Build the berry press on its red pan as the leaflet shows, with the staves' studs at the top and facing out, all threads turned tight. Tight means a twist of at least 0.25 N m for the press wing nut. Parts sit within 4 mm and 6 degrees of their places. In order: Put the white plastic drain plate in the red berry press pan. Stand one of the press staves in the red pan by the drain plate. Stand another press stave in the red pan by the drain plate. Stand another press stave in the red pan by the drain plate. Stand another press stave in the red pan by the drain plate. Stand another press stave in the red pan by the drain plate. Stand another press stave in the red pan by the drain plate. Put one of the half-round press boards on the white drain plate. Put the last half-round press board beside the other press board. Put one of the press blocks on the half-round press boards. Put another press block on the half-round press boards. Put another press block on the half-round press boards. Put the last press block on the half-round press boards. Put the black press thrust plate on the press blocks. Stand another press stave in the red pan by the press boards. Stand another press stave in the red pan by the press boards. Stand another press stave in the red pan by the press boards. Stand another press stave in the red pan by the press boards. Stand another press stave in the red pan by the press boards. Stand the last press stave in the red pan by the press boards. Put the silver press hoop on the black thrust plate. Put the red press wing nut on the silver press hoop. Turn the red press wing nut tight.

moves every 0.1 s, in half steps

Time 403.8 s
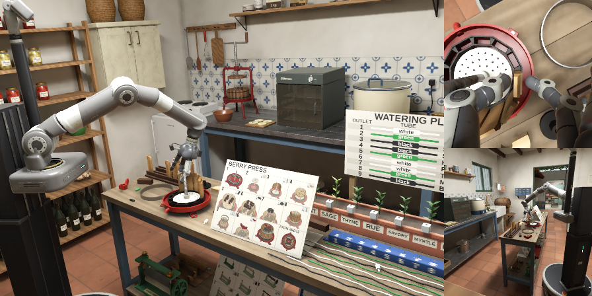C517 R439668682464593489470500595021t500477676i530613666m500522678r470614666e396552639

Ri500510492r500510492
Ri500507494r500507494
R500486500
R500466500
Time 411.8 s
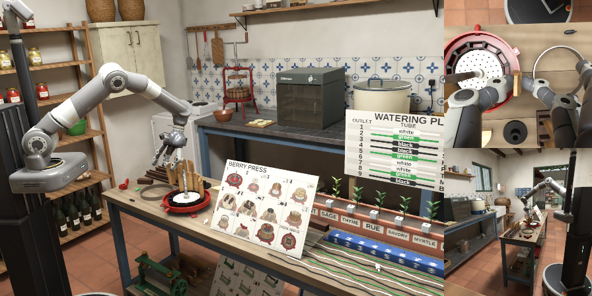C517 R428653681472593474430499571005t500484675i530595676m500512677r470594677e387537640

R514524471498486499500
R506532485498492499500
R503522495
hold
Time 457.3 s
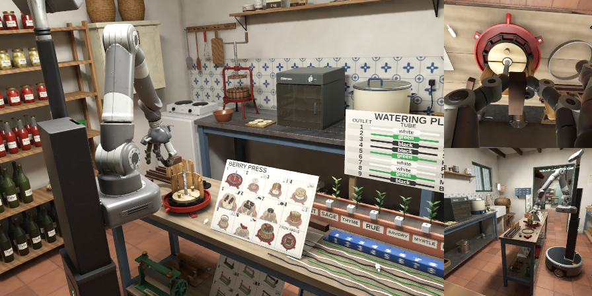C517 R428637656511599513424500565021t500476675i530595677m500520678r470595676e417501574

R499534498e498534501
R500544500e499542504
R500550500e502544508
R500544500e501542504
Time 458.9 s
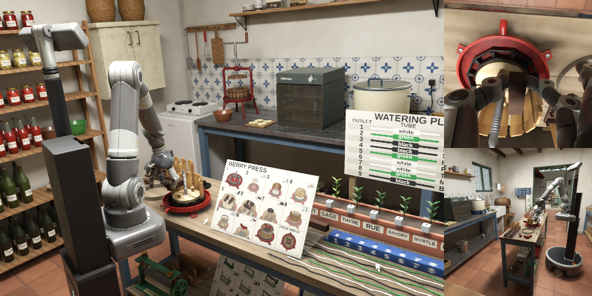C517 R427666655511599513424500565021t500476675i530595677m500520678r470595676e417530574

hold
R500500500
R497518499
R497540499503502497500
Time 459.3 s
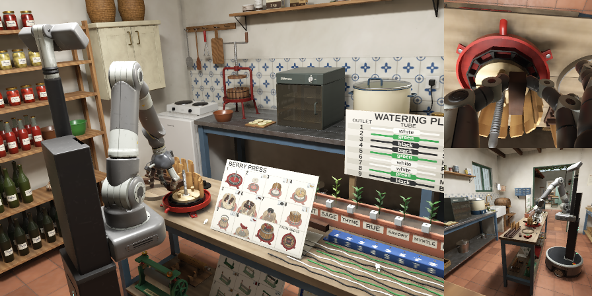C517 R427666655511599513424500565021t500476675i530595677m500520678r470595676e417531575

R499546498
R499542498
R500526500
R500510500
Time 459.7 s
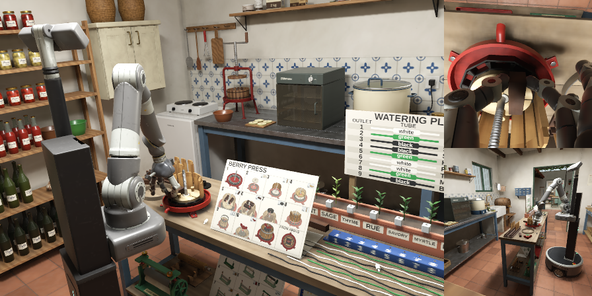C517 R427676655512598514425500566021t500476675i530595677m500520678r470595676e418533581

hold
R499500498
Rt500522491m500464482
Rt500510497m500483494
Rt500499500m500500501
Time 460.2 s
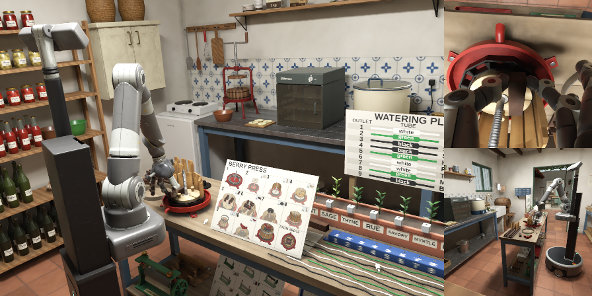C517 R427676655512598514425500566021t500476675i530595677m500520678r470595676e417533581

Rt500498500m500501500
Rt500497500m500502500
Rt500497500m500503499
hold
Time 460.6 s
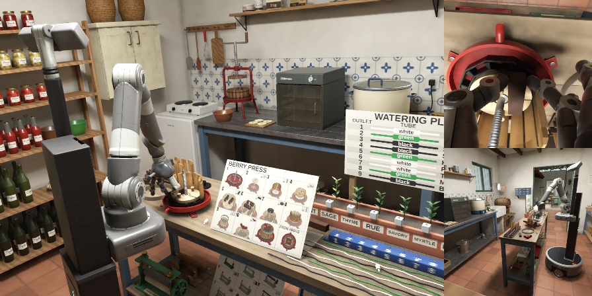C517 R427676655512598514425500566028t500472676i530595677m500523678r470595676e417533581

hold
Rt500501500i500515492m500503500r500514492
Rt500501500i500520488r500520489
Rt500500501i500521487r500522486
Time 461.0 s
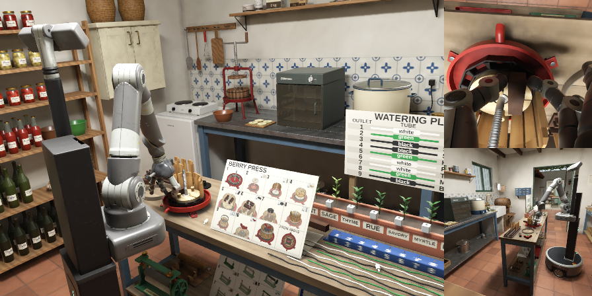C517 R427676655512598514425500566031t500472676i530606671m500526678r470606670e417533581

R492500490t500499500i500516489r500516488
R480500477t500499500i500511492r500510492
R472500480i500506495r500507495
R472502490499500503500i500503497
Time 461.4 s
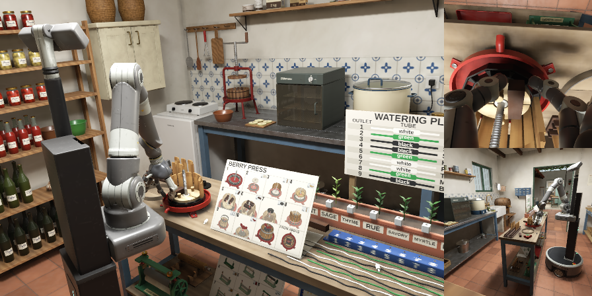C517 R424676652512598514425500566032t500471676i530622660m500527678r470622659e416532579

R470504505495500504500i500502498r500501499
R473504519493500504500
R488504527i500503497r500502498
R506502525r500504496
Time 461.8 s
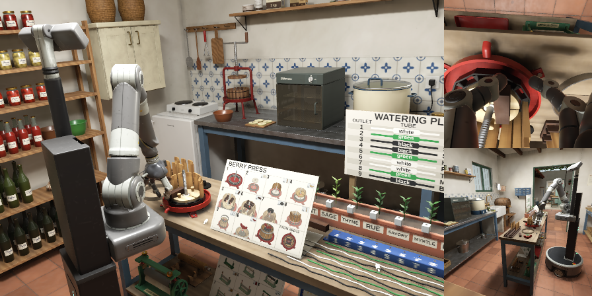C517 R418677654510599511425500566033t500471676i530622659m500527678r470622660e416534583

R516500522r500504496
R518498524i500504496
R519500521r500504496
R519500521
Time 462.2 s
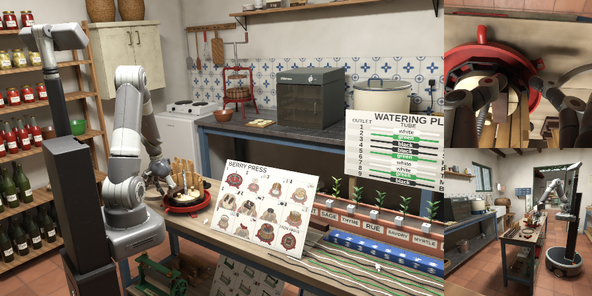C517 R422677660510599511425500566033t500471676i530622659m500527678r470622659e418536586

R513500515500500500500
hold
hold
hold
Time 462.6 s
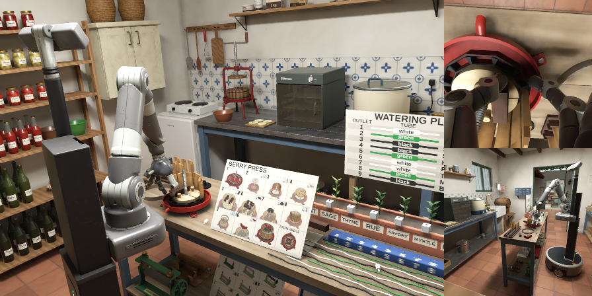C517 R424677662509599511425500566033t500471676i530622659m500527678r470622659e419536587

R492498490t500498500m500502500
R486492483t500494500m500505500
R489474487m500505500
R497452497t500496500
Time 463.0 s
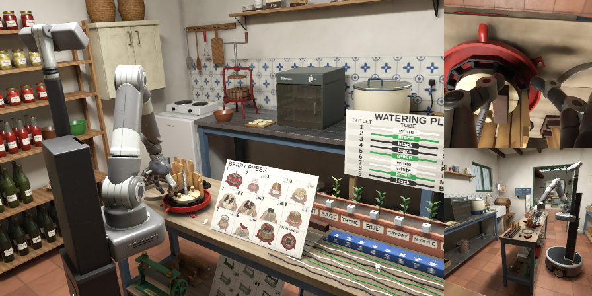C517 R422674660510599511425500566040t500467676i530622659m500531678r470622659e418534584

R503432501
R507416502
R516404505499502503500
R531400511497504503500
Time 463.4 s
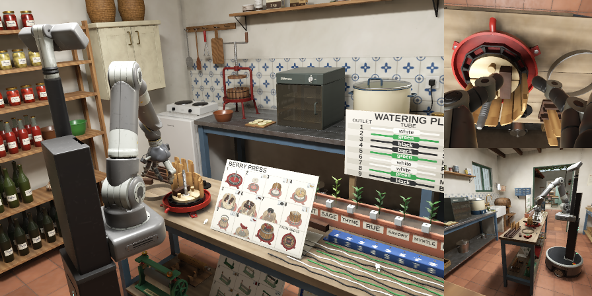C517 R423656660509599511425499566043t500465676i530622659m500532678r470622659e416530573

R556410524495506504500
R580432533493508504500
R601470539491510505500
R612500541492512507500
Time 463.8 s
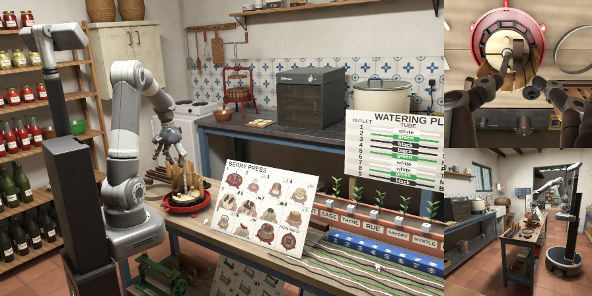C517 R440641667506600507429500570044t500465676i530622659m500532678r470622659e421531574

R618520540492512507500
R620528533494512506500
R621530524494514508500
R623530517494514508500
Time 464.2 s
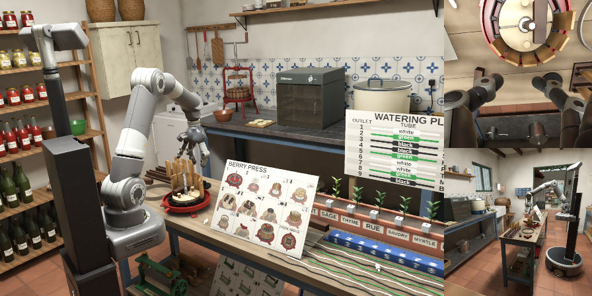C517 R462646673501600501435500576044t500465676i530622659m500532678r470622659e435540588

R623532511494514508500
R620534501494516508500
R619534491494516508500
R617534485494514508500
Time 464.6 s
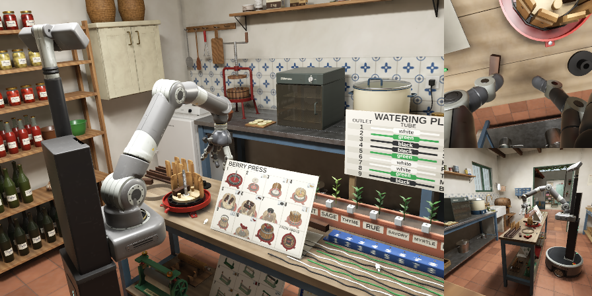C517 R493654674493600495445500584044t500465676i530622659m500532678r470622659e450553597

R605538481494514508500
R587544478496512508500
R563558482497508505500
R542572488499506503500e529548518
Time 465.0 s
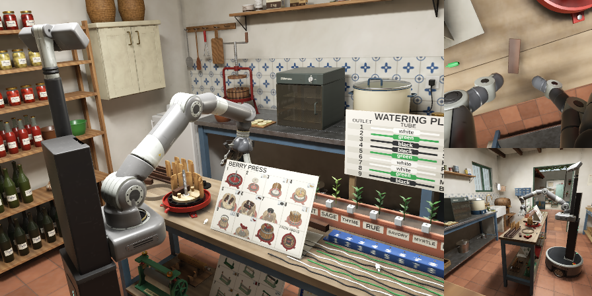C517 R511662670486599492453500588044t500465676i530622659m500532678r470622659e464567601

R520570496
R506552500
R501526497500500500500
R501508497
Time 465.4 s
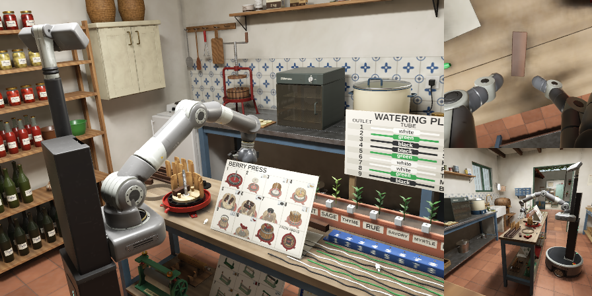C517 R515676669485598492454500589044t500465676i530622659m500532678r470622659e466573603

hold
R498498501
hold
hold
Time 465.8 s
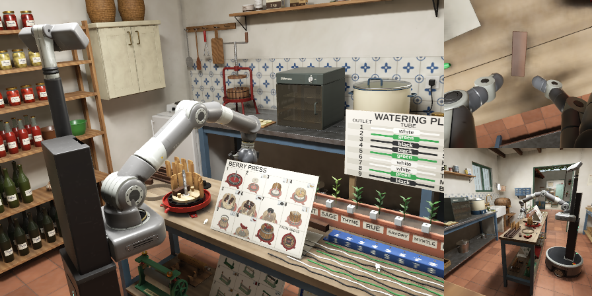C517 R515676669484598492454500589044t500465676i530622659m500532678r470622659e466573603

R500520500
R500540500502500499500
R500552500
R499550498
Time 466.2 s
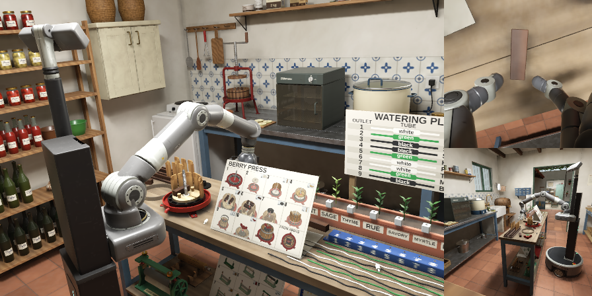C517 R515682669485599492454500589044t500465676i530622659m500532678r470622659e468576604

R499544498
R500534500
R500518500
hold
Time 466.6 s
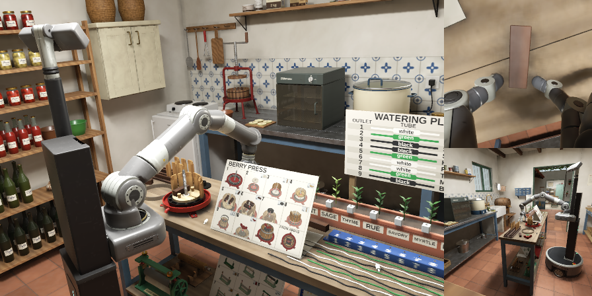C517 R515691669485599492454500589044t500465676i530622659m500532678r470622659e469579605

hold
R500500500
Rt500504500i500503498m500496500r500503497
Rt500505500m500495500
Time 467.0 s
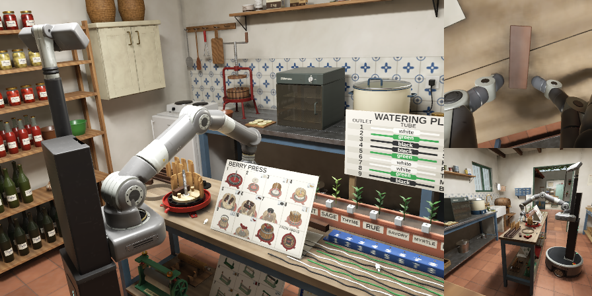C517 R515691669485599493454500589040t500467676i530623658m500531678r470622660e469579605

Rt500505500m500495500
Rt500505500m500495500
Rt500505500m500495500
Rt500505500m500495500
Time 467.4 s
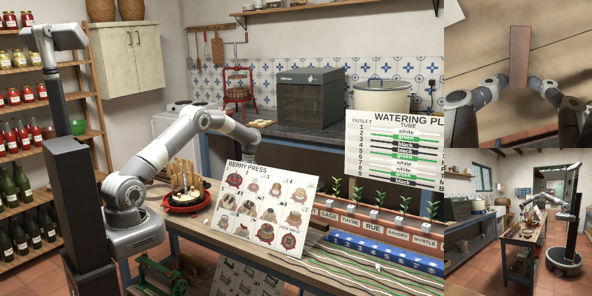C517 R515691669485599493454500589028t500473676i530624657m500524678r470621660e469579605

Rt500505500m500495500
Rt500505500m500495500
Rt500504498i500499501m500492497r500503497
Rt500514495i500494505m500478491r500499500
Rt500523490i500493506m500465482r500496503
